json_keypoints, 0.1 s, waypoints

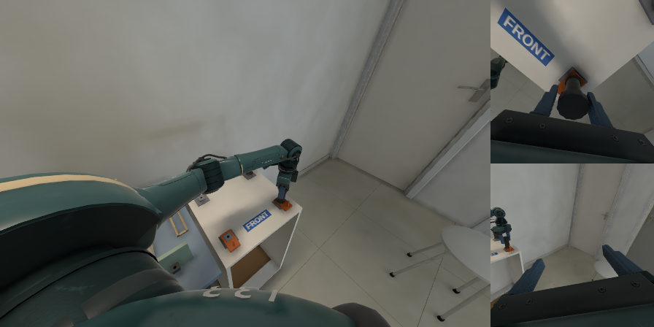R 245 -425 1067, 96 24 -12, 26 -89 38, 110. L 579 169 804, -1 -1 -100, 98 21 -1, 53. Base. Head 33 39. Camera 101 47 1333, 65 42 -63, 54 -84 0
{"right": {"points": [129.3, -453.9, 1080.5, 227.9, -367.7, 1042.1, 262.2, -483.2, 1090.9]}, "left": {"points": [580.0, 170.9, 924.2, 614.9, 176.7, 803.9, 543.6, 161.7, 804.5]}, "base": [0.0, 0.0, 0.000], "head": [0.576, 0.682]}

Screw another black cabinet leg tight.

{"left": {"points": [580.1, 170.5, 924.6, 609.1, 175.2, 804.3, 549.5, 162.7, 804.9]}, "base": [-0.1, 0.0, 0.000], "head": [0.566, 0.684]}
